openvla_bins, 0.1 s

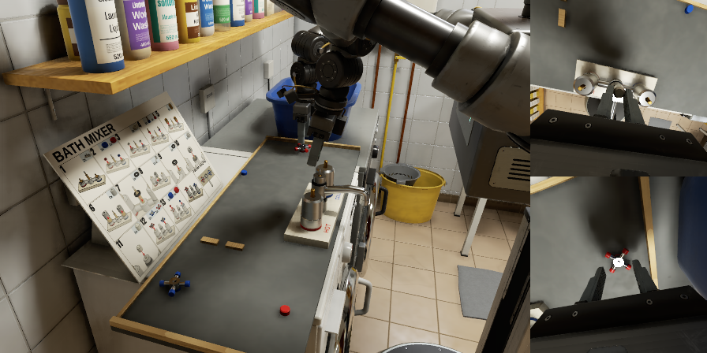R 125 -130 1294, 1 89 47, 34 -44 83, 48. L 112 -43 911, -18 84 52, 31 -45 84, 19. Base. Camera 1407, -1 -88 -47

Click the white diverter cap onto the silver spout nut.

128 128 128 128 128 128 112 132 130 128 128 128 128 21 128 128 128
